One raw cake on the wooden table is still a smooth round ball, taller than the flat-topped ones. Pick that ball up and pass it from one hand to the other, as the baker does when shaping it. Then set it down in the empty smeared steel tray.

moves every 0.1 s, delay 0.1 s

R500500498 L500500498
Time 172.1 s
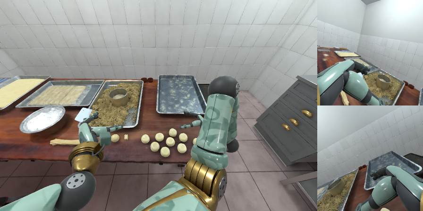C545 R529603327411532531534505594081t513490603i518589604m503590605e542544305 L456573300528547584591514462081t513510603i518411604m503411605e429538217

R500502498 L500502498
R500507498e500508500 L500508498e500509502
R500515499e498515500 L500515498e501517502
R500521499e500521500 L500521499e501521502
R500525498e504525502 L500525499e500523504
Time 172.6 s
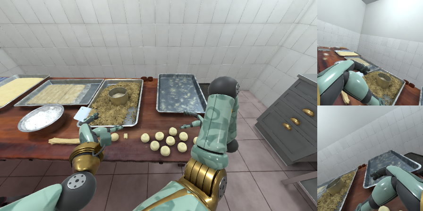C545 R529604327411532531534505594081t513490603i518589604m503590605e543543305 L456573300528547584591514462081t513510603i518411604m503411605e429538217

R500523498e503523501 L500523498e500522503
R500521498e501521500 L500521498e500521502
R500519498e499520500 L500519498e501520501
R500519498e499520500 L500519498e501520501
R501519498e499519500 L500519498e500521501
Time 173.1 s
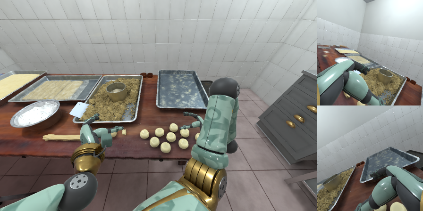C545 R529605327411532531534505594081t513490603i518589604m503590605e544544306 L456574300528547584591514461081t513510603i518411604m503411605e429538218

R501519498e499520500 L500520498e500521502
R500519499e499519500 L500519498e500520502
R500515499e497516499 L500515498e501518500
R500507498e494509498 L500508499e501513498
hold
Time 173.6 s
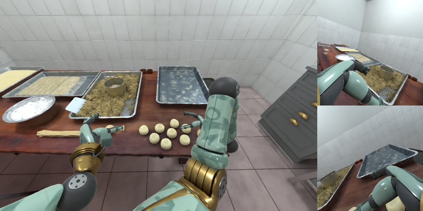C545 R529604327411532531534505594081t513490603i518589604m503590605e543544305 L456573300528547584591514462081t513510603i518411604m503411605e429538218

R500500498
hold
hold
R500500500t500501500i500499500m500499500 L500501499t500499500i500501500m500501500
R497500502502500499500t500505501i500495501m500495500 L497505500t500495501i500505501m500505500
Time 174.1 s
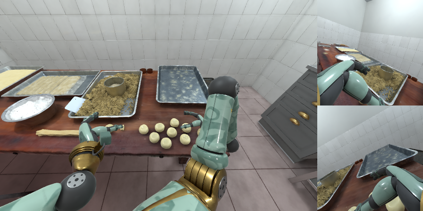C545 R529603327411532531534505594081t513490603i518589604m503590605e542544305 L456572300528547584591514462081t513510603i518411604m503411605e429538217

R493500506503499498500t500504501i500494501 L493509502499500500500t500496501i500506501
R486499512505497497500t500506501i500494501m500495500 L487515505497501500500t500494501i500506501m500505500
R480498517508496496500t500503501i500499500m500499500 L480522509495502500500t500497501i500501500m500501500
R475497522510496494500t500509501i500496501m500498500 L474528513493502500500t500491501i500504501m500502500
R470496526512495493500t500501500i500499500m500497500 L471531514492501500500t500499500i500501500m500502500
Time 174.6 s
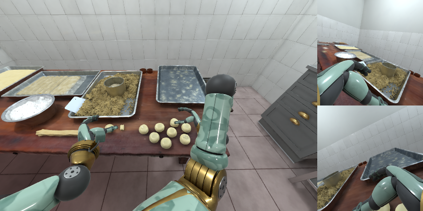C545 R522603334411534530530494595075t513496605i518582605m503584605e540542305 L449581304530552580590511459075t513504605i518418605m503416605e425543219

R467495527513495492500t500505501i500496501 L470533514492501500500t500495501i500504501
R467495526513495492500t500510501i500492501m500495500 L470533514493502501500t500490501i500507501m500505500
R465495524513495493500t500498499i500501499m500499500 L471534514493502501500t500502499i500499499m500501500
R464495522512495493500t500496499i500503499 L472535515492501500500i500497499
R466494518511495493500m500502500 L476534515492501500500
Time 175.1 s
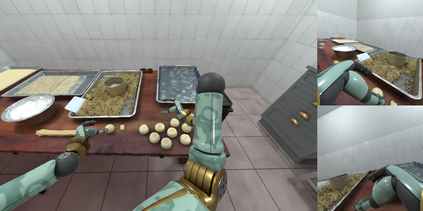C545 R503601349413539530517468593063t513503606i518577606m503580605e533541305 L432600313533563570589505455064t513497606i518422606m504420605e421552222

R468494515511495493500 L481532514493501501500
R473495510509496494500 L488528512495501501500
R478496505507497496500 L494523510496501500500
R485496502506498497500 L499516506498500500500
R490497500504499498500 L501510503
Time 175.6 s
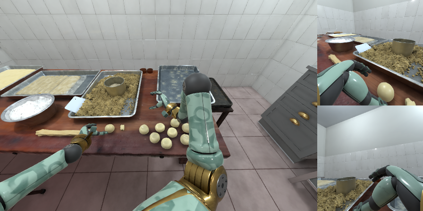C545 R488598355415543530506451587071t513498605i518581605m503582605e525542306 L425616320534571562588500452072t513503604i518419605m504419605e424561231

R495499499 L501505500
L501501498
R500499498
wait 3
R501499498 L500500497
R501499497 L500500496
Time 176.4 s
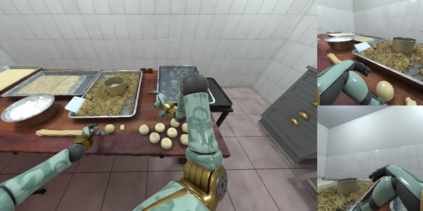C545 R485598355416544531505449586071t513498605i518581605m503582605e523542306 L425618321534571562588500453072t513503604i518419605m504419605e425563233

hold
L501500497
hold
hold
L502503501
L504508504
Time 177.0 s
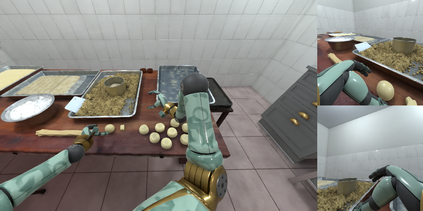C545 R486598355416544531505449586071t513498605i518581605m503582605e523542306 L425618320534571562588500453072t513503604i518419605m504419605e424563232

L506513509
L508517513
L508517514
L507515511
L505511507
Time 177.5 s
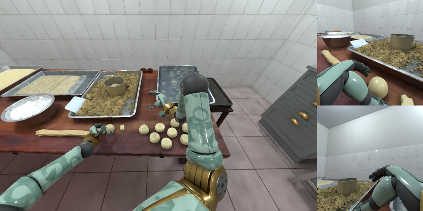C545 R486598355416544531505449586071t513498605i518581605m503582605e523542305 L428626327534571562588500452072t513503604i518419605m504419605e430571239

L503506503
R500499498 L502502499
hold
hold
hold
hold
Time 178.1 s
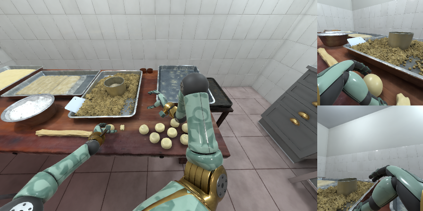C545 R486598355416544531505449586071t513498605i518581605m503582605e523542305 L430629330534571562588500453072t513503604i518419605m504419605e433574241

hold
L500501496
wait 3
Lt500490500i500508500m500508500
Lt500486500i500512500m500512500
Lt500487500i500512500m500512500
Lt500498500i500506500
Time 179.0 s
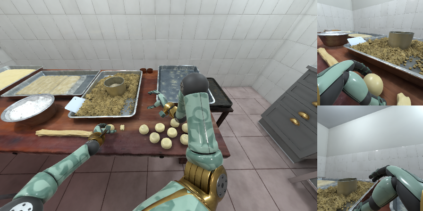C545 R486598355416544531505449586071t513498605i518581605m503582605e523542305 L429629330534571562588500453059t513496604i518425605m504424605e432574241

Lt500497500i500501500m500501500
Lt500497500i500503500m500503500
Li500502500m500501500
hold
Lt500499500
Lt500498500i500502500m500501500
R497499498501499500500 L501496497
R491497498503499498500 L502491497t500497500
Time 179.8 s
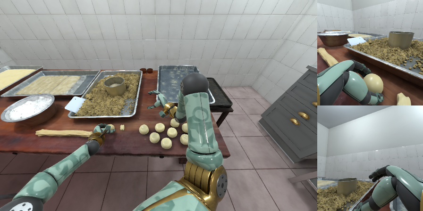C545 R485598355415544531505449586071t513498605i518581605m503582605e523542305 L429629330534571562588500453044t513489604i518432605m504432605e432574241

R482495495506498496500 L505484497500499498500m500502500e500493500
R473494489508496495500 L508477498499497494500i500502500e503487500
R470493479511495494500 L513473500499495489500e509482502
R472494467513494493500 L521472501499494486500t500497500
R477496460513494492500 L526473502498494485500m500502500
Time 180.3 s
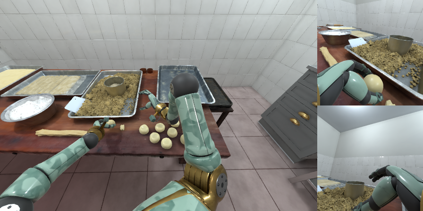C545 R473595348418546532495437577072t513498605i518581605m503582605e516541303 L434618331538567563590488458042t513488604i518434606m504433605e434567241

R482498459512494492500e475499488 L527476502498494485500
R485501464511495494500 L525481501498494486500i500502500
R486505472509496495500 L520485501499495489500t500497500
R487507482505497497500 L515490501499497492500
R489507493502498499500 L511493500499498494500m500502500
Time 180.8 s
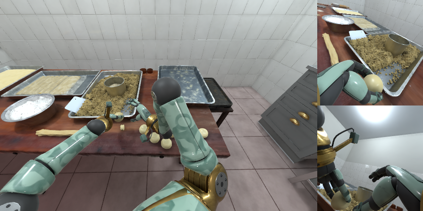C545 R464596331421550535480424562072t513498605i518581605m503582605e504541297 L447606334547559566588465468040t513487605i518435606m503434606e439562243

R493504498 L507496499
L503498498501499499500
R500500498
L500500496500500500500t500499500
hold
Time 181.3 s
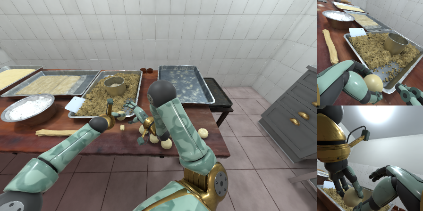C545 R461598330420550535479424561072t513498605i518581605m503582605e501543297 L450605334548557567587461470039t513486605i518435606m503434606e441561243

hold
R497502500
R494505501
R488509502
R484512503
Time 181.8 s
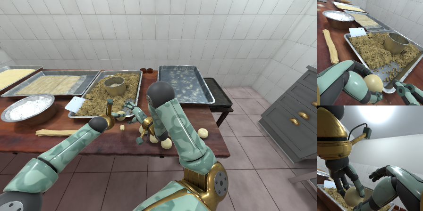C545 R459600331420550535479424561072t513498605i518581605m503582605e500544298 L450605334548557566587461470039t513486605i518435606m503434606e440562243

R484512504
R485510504
R490507503
R494504501 L501499497
R497501500
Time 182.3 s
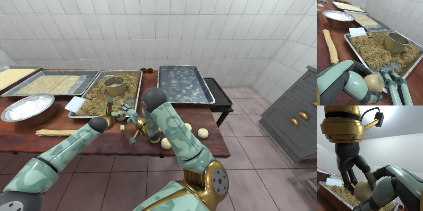C545 R452605333420550535479424561072t513498605i518581605m503582605e496550299 L450605334548557566587461470039t513486605i518435606m503434606e441562243

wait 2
Rt500503500i500496500m500496500
Rt500511500i500488500m500488500
Rm500488500
Rt500510500i500489500m500488500
Rt500509500i500495500m500495500
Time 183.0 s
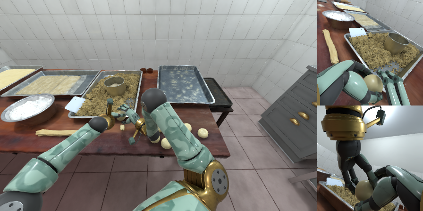C545 R451605334420550535479424561055t513505605i518572605m504573605e496550300 L450605334548557566587461470039t513486605i518435606m503434606e441562243

Rt500503500i500495500m500495500
Rt500503500
Rt500503500
hold
Rt500502500i500498500
Ri500497500m500498500
hold
Rt500503500
Rt500503499
Ri500498499m500498499
Rt500503499i500497499
Rm500498500 Lt500502500i500497500m500498500
Ri500498500 L500499496t500508500i500492500m500492500
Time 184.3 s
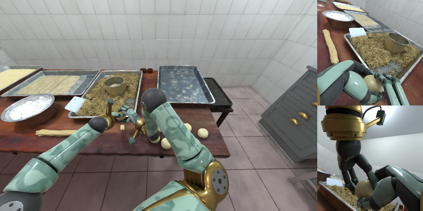C545 R451605334420550535479424561039t513512604i518564605m504564605e496550300 L450605334548557566587461470039t512486605i518435606m503434606e441562243

L499499496t500512500i500488500m500489500
R501499498t500503500 L499498496i500490500m500490500
R506495497 L497496493m500494499
R512490497t500502500 L495492489
R521486500498503501500 L491486483
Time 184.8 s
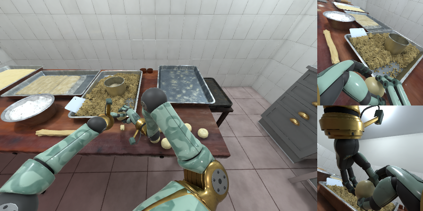C545 R452605333420550535479424561038t513512604i518563605m504563605e497549299 L449604333548557566587461470062t512498605i518424606m503423606e440560242

R529483505495507502500 L487479477
R535483513492510503500 L485474475
R538486520490512503500 L485471477
R538489526489513503500t500501500 L488474481
R537492529489514504500 L492479486
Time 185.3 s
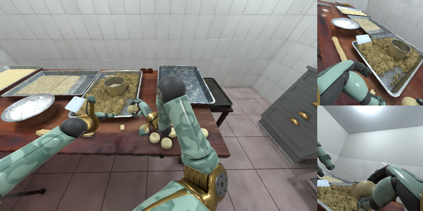C545 R468597340424551540491431572038t513512604i518563605m504563605e509540299 L442592323548557566587461470063t512499605i518423606m503422605e431550232

R536495530489514504500e520492498 L494485491
R535496531489514503500 L497490494
R534497532490514503500 L498495496
R534499533490514504500
R534501534489514504500
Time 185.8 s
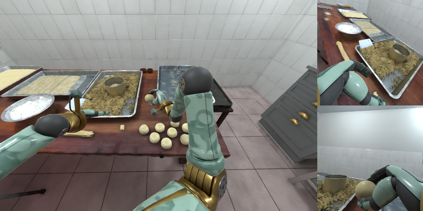C545 R488594358431556547515448584038t513512604i518563605m504563605e522534298 L438584319548557566587461470063t512499605i518423606m503422605e429547227

R533502534489515503500
R532504534490515503500
R531507534490514503500
R531510534489514503500
R530512533489514503500
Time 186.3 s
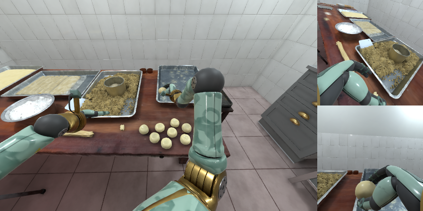C545 R506597378440562551541469586038t512512604i518563605m504563605e529537301 L438584319548557566587461470063t512499605i518423606m503422605e429547227

R528517532490514503500
R526521531490514503500
R521526528490513503500
R517529523491512503500
R511530517494509502500
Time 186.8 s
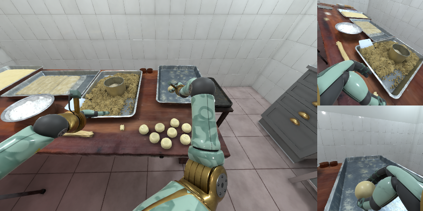C545 R522609396449569551563490577038t512512604i518563605m504563605e530549311 L438584319548557566587461470063t512499605i518423606m503422605e428547226

R506529511
R504525505500502500500
R502520502500501500500
R500514500
R500509498
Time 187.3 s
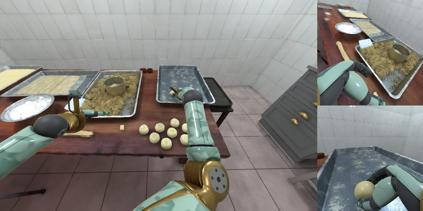C545 R525624403452571551570496571038t512512604i518563605m504563605e529565316 L438584318548557566587461470063t512499605i518423606m503422605e428547226

R500504497
hold
hold
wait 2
R499499497
R499499496 L501500499
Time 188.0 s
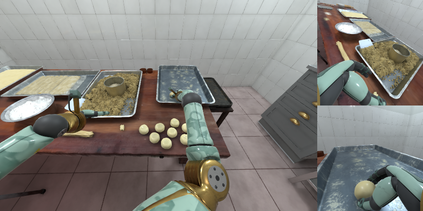C545 R526627403452571551570496571038t513512604i518563605m504563605e529567317 L438584319548557566587461470063t512499605i518423606m503422605e428547226

R499499496
hold
L500500497
hold
Rt500501500i500501500m500501500
R500498497t500496500i500507500m500506500
R501497497t500491500i500513500m500512500
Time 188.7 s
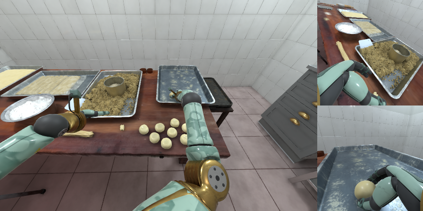C545 R525627403452571551570496571039t512512604i518563605m504564605e529567317 L438584319548557566587461470063t512499605i518423606m503422605e428547226

Rt500489500i500513500m500513500
R502496495i500509500
R504492492
R507485489
R511477485
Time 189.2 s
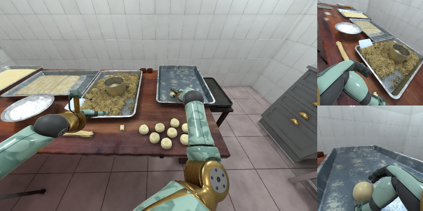C545 R527624401452571551570496571063t512501604i518577605m503577606e530564316 L438584319548557566587461470063t512499605i518423606m503422605e429547226

R513470483
R512464484
R511465486
R508471489
R505478492
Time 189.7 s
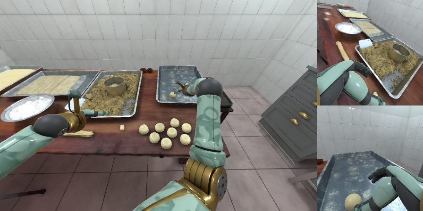C545 R533607394452571551570496571064t512501604i518577605m503577606e536548310 L438584319548557566587461470063t512499605i518423606m503422605e428547227

R503485495
R502491497
R500496498
hold
hold
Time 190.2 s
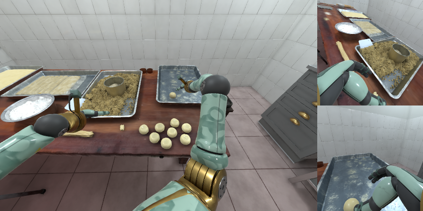C545 R534602393452571551570496571064t512501604i518577605m503577606e538544306 L438584319548557566587461470063t512499605i518423606m503422605e428547227

hold
hold
hold
hold
hold
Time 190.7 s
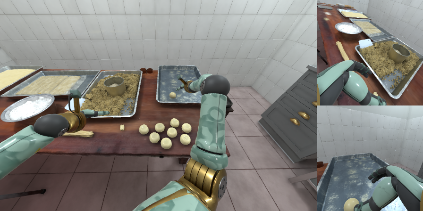C545 R534602393452571551570496571064t512501604i518577605m503577606e538544306 L438584319548557566587461470063t512499605i518423606m503422605e428547227

hold
hold
hold
hold
hold
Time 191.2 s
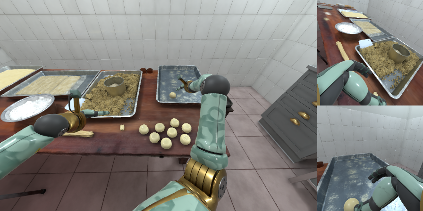C545 R534602393452571551570496571064t512501604i518577605m503577606e538544306 L438584319548557566587461470063t512499605i518423606m503422605e428547227

done
